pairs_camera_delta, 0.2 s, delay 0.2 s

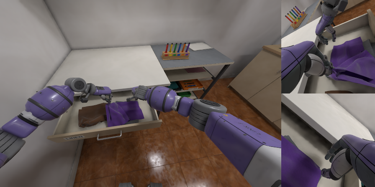R -40 33 717, -3 58 81, -29 -78 55, 26, tips 15 28 124, 21 69 125, 4 69 125, -13 69 121. L -210 51 616, 0 66 75, -81 44 -39, 0, tips 15 -47 124, 25 -48 125, 6 -46 125, -10 -43 56. Base. Head 0 49. Camera 1330, 0 -66 -75

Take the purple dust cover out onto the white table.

R: position x=-15 y=+11 z=+26 rotation rx=-1.1 ry=+2.8 rz=+3.2 grip=+1 thumb thumb_x=-1 thumb_y=-2 thumb_z=+0 index index_x=+0 index_y=-1 index_z=+0 middle middle_x=+0 middle_y=-2 middle_z=+0 ring ring_x=+0 ring_y=-1 ring_z=+0 | L: position x=+0 y=+0 z=+0 thumb thumb_x=+7 thumb_y=-43 thumb_z=-29 index index_x=-10 index_y=+23 index_z=-12 middle middle_x=-3 middle_y=+21 middle_z=-15 ring ring_x=+0 ring_y=+0 ring_z=+0 | base forward=+0 left=+0 turn_left=+0.0
